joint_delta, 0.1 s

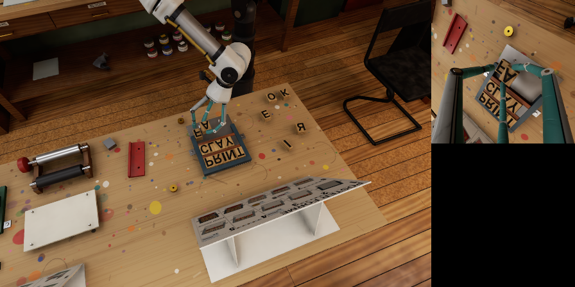R joints 26 111 -61 114 -104 71 143, 179 -612 62, -25 -34 -91, 54 73 -42, 46, tips 0 -29 200, 26 15 199, -25 14 199. Torso joints 430. Base. Camera 559 -1060 839, -32 44 -84, 83 55 -3

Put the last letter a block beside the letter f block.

R497494492500488487506485t500500500i495499499m506499499 B500500500
